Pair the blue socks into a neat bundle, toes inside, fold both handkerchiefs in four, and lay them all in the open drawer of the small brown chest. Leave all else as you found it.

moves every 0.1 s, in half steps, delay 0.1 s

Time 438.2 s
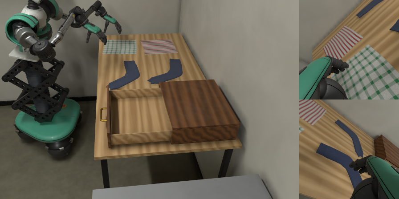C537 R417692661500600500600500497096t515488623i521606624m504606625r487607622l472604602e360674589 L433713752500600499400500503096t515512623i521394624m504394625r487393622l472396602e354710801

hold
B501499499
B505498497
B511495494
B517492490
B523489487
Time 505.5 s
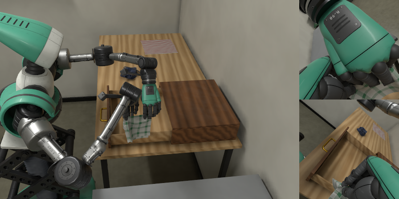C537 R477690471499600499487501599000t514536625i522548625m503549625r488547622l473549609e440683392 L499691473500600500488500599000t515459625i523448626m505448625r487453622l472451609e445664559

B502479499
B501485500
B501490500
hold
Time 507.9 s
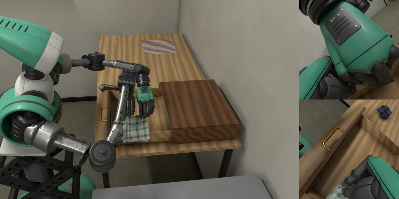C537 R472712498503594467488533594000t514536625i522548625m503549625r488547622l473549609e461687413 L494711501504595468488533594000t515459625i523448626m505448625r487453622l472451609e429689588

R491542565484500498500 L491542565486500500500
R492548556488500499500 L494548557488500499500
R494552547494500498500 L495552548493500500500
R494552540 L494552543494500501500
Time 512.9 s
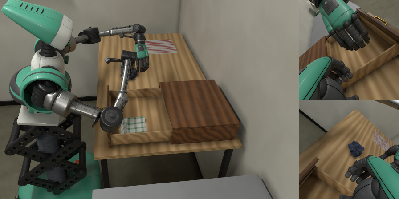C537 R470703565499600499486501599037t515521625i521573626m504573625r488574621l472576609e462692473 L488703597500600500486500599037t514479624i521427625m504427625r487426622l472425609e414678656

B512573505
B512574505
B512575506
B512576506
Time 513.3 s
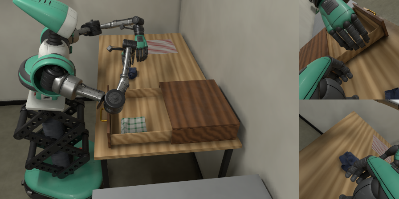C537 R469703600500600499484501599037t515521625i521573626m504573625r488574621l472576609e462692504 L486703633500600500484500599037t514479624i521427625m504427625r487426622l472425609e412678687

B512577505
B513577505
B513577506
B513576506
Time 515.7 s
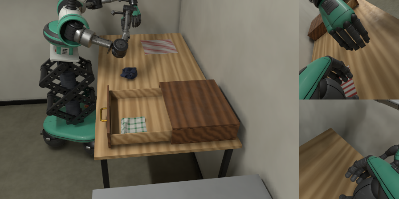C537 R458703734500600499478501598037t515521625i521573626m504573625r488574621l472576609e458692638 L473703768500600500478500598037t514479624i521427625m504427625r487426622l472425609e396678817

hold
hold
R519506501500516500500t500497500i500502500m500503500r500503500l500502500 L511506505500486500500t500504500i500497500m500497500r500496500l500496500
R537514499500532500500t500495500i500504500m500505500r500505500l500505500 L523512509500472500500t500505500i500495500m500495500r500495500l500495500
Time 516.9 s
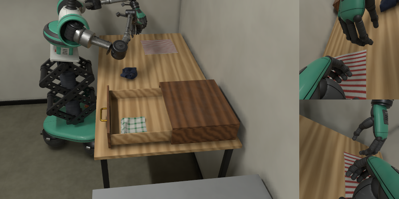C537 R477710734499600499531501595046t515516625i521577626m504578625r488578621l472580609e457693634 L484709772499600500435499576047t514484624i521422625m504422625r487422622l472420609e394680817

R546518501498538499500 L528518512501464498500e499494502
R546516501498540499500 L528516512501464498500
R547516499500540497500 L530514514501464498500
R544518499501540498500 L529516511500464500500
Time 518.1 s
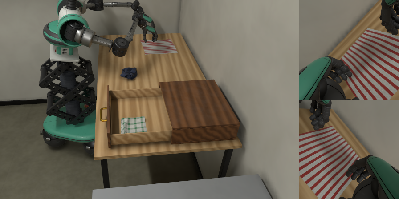C537 R506721734499600499592501540046t515516625i521577626m504578625r488578621l472580609e458693646 L503720780499600500400499509047t514484624i521422625m504422625r487422622l472420609e400680814

R563532501498532499500 L545534519500470500500
R570542498500526497500 L554544524500476500500
R570548498501514498500 L559548524
R562546499 L554546524503496500500e539508462
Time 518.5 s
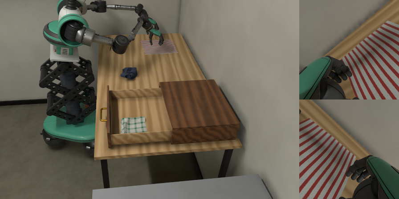C537 R519727734499600499598501517046t515516625i521577626m504578625r488578621l472580609e458693654 L512727784499600499401499487047t514484624i521422625m504422625r487422622l472420609e407683808

R537530499 L533530516
R513510499500500497500
R500498500 L500498500
hold
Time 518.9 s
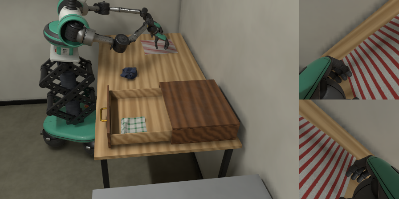C537 R528734734499600499599501515046t515516625i521577626m504578625r488578621l472580609e457693659 L520734787499600500401499485047t514484624i521422625m504422625r487422622l472420609e412684802

R500502500 L501502498
R506520502 L507520500
R510538502 L513538499
R508542503 L508542499
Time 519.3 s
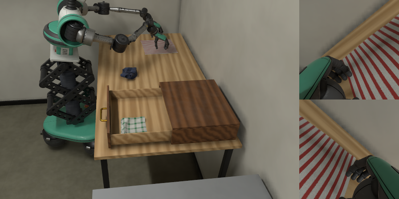C537 R528735734500600499599500515046t515516625i521577626m504578625r488578621l472580609e457694659 L520735787500600501401500485047t514484624i521422625m504422625r487422622l472420609e413684802

R503534502 L504534498
R500522500 L500522500
R498514499 L498514499
R498514499 L497514500
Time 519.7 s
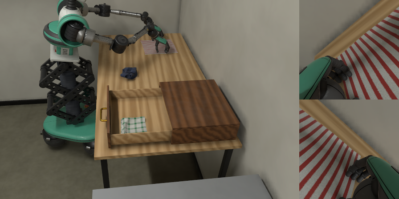C537 R529742734500600499599500515046t514516625i521577626m504578625r488578621l472580609e456696661 L522742787500600500401500485046t514484624i521422625m504423625r487422622l472420609e414687800

Rt501499500 L500516500t501501500
Rt501498500
R501514498t501503500i500496500m500497500r500497500l500497500 Lt501497500i500502500m500502500r500503500l500503500
Rt501505500i500494500m500495500r500495500l500494500 Lt501495500i500504500m500504500r500506500l500505500
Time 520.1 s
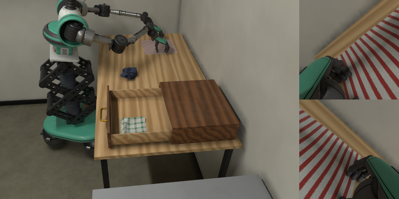C537 R529742734500600499599500515046t514517624i521578626m504578625r488578621l472580609e456696661 L521742787500600501401500485046t514484624i521422625m504422625r487422622l472420609e414688799

hold
Ri500494500m500495500r500495500l500495500 Li500504500m500504500r500506500l500505500
Rt500504500i500494500m500495500r500495500l500495500 L500514503i500504500m500504500r500506500l500505500
Rt500505500i500493500m500495500r500495500l500495500 Lm500504500r500506500l500505500
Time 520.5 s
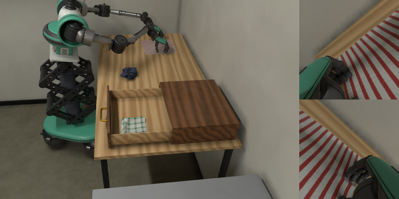C537 R529742734500600500599500515039t515519624i521573626m504573625r488573621l472574609e456696661 L521742787500600500401500485042t514483624i520425625m504426625r487428622l472425609e414688799

Ri500493500m500495500r500495500l500495500 Lt501495500i501504500m500504500r500506500l500505500
Rt501505500i500493500m500495500r500495500l500495500 Lm500504500r500506500l500505500
Rt501506500i500493500m500495500r500495500l500495500 Lt501495500i500503500m500504500r500506500l500505500
Rt501506500i500493499m500495500r500495500l500495500 L500514503500500503500t501494500i500503500m500504500r500506500l500505500
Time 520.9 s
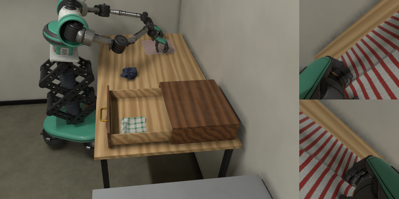C537 R529742734501600500599500515030t514521625i521566626m504567625r488567621l472568609e456696661 L521742787500600500401500485037t514482624i521429625m504431625r487435622l472432609e414688799

Rt500506500i500492499m500495500r500495500l500495500 Li500504500m500504500r500506499l500506500
Rt500507500i500493500m500495500r500495500l500495500 Lt501494500m500504500r500506499l501506500
R504514498499500502500t500507500i500495500m500495500r500495500l501495500 L500516503499500502500t501494500i500503501m500504501r500506500l501506500
Rt501508500i500495500m500495500r500495500l501495500 Lt501493500i500503501m500504501r500505500l500506500
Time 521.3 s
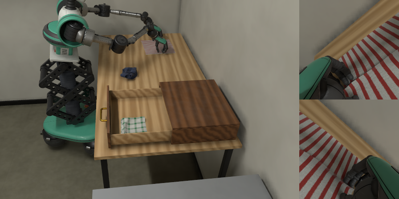C537 R529742734500600499599500515019t514525625i521558626m504560625r488561621l472561609e456696661 L521742787500600500401500485030t514479625i521432625m504436625r487443621l472438609e414687799

R504514498t501509499i500494500m500495500r500495500l500495500 Lt501493500i500504500m500505500r500505500l500505500
R503514500499502502500t501510499i500494500m500495500r500495500l500495500 Lt500493500i500505500m500505500r500506500l500505500
Rt501510499i500493499m500495500r500495500l500495500 Lt500493500i500506500m500505500r500505500l500506500
R503514500500500503500m500495500r500495500l500495500 Lt500493500m500505500l500506500
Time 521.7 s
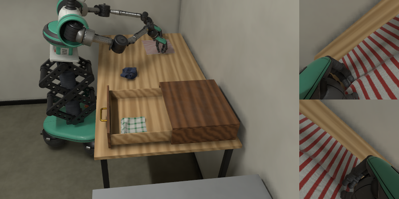C537 R529742734499600499599501515007t515531625i521552626m504554625r488555622l472555609e456696661 L521742787500600500401500485019t515473625i521436625m504441625r487449622l472445609e414688799

Rt500503499m500494500r500495500l500495500 L500516503t500491499i500505500m500505500
R501514498499500502500t500505499i499497499m500499499r500495500 Lt500491499i500506500m500505500
R501516498t501514496i499493497m501497498 Lt500490499i500506500m500505500
Rt502523492i498489495m501496497 L499516502500500503500t501493500i500506500m500505500
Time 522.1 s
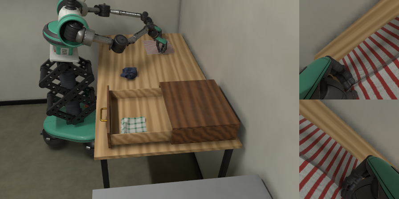C537 R529742734498600500599502515001t515532625i521548625m504550626r488548622l472549609e456696661 L521742787499600500401499485007t514467625i521442626m504447625r487453622l472451609e414687799

Rt503528490i498486494m501494497 Lt500494500i500506500m500505500
R501514498 Lt500493500i500507499
Lt500495499i500505499m500502499
Lt501486496i499508497m500504498
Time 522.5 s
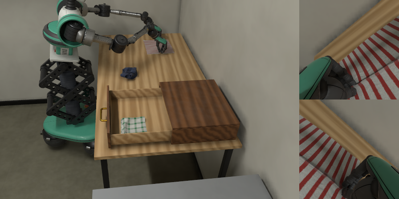C537 R529742734498600500599502515000t514535625i521549625m504551625r488547622l472549609e456696662 L521742787500600500401500485000t515463626i521447626m504451626r487453622l472451609e415687799

L499516504t502477491i499513495m500507496
Lt503471488i498516494m501509496
hold
L499516504
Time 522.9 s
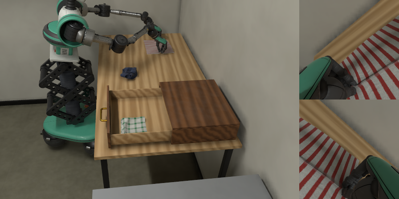C537 R529742734498600500599502515000t514535625i521549625m504551625r488547622l472549609e456696661 L521742787499600500401499486000t514461626i522448626m503451626r487453622l472451609e415687799

hold
Lt504472488
hold
R502512497 L499514504
R502500497 L499502504
R502484497 L499486504500500500500
R502472497 L501472506
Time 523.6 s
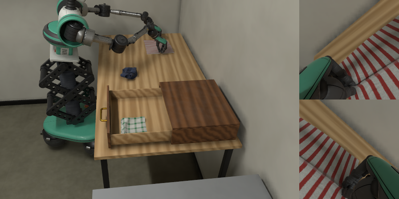C537 R529742734498600500599502515000t514535625i521549625m504551625r488547622l472549609e456696661 L521742787499600500401499485000t514461625i519448626m505451626r487453622l472451609e415687799

R501462496 L499462504
R498474496 L497472505
L498488503
L499500504500500500500
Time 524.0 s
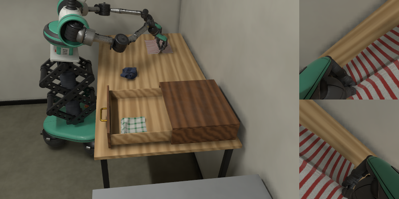C537 R529736734498600499599502515000t514535625i521549625m504551626r488547622l472549609e457694661 L522737787499600500401499486000t514461625i519448626m505451626r487453622l472451609e414685800

hold
hold
R501494496 L498492503
R502462497 L498460503
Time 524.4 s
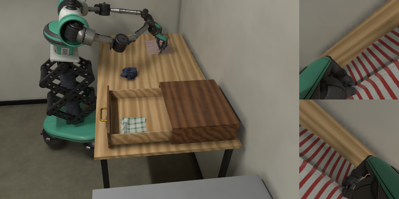C537 R529736734498600499599502515000t514535625i521549625m504551626r488547622l472549609e457694661 L522736787499600500401499486000t514461626i519448626m505451626r487453622l472451609e414685800

R502426497 L499426502
R502406494500500497500 L500404500
R501406488501502496500 L499402494e506456502
R501414467500502493500e513468468 L501410471501500496500e506460499
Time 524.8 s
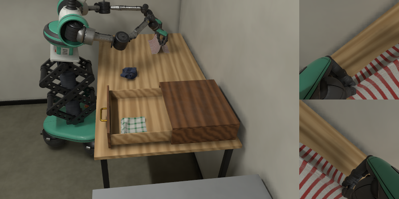C537 R529724734498600500599502515000t514535625i521549625m504551626r488547622l472549609e458689661 L522724787500600500401500486000t514461625i519448626m505451626r487453622l472451609e414681801

R503424443500502490500 L502424448501500491500e505470496
R503448416502502487500 L505446423502502487500e507486493
R503470399503502485500 L506468404502504484500e511496488
R501486391502502484500 L507484397503504482500
